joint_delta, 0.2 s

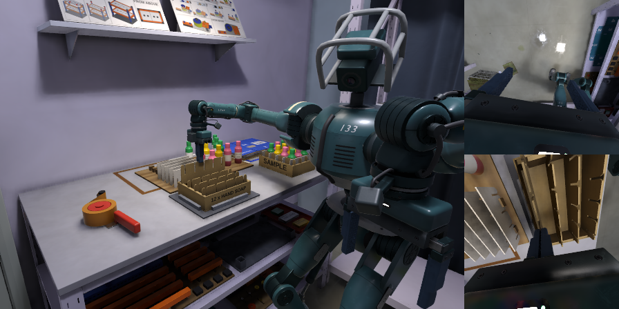R joints 97 86 -87 106 -84 97 7, 381 -438 149, 2 6 -100, -24 97 5, 2. L joints -24 122 28 95 119 -88 19, 426 406 239, 0 0 -100, 0 -100 0, 110. Torso joints 325. Base. Camera 774 610 512, -44 -85 -29, -89 46 0

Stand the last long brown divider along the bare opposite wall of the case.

R485488491495489492505498 B500500500
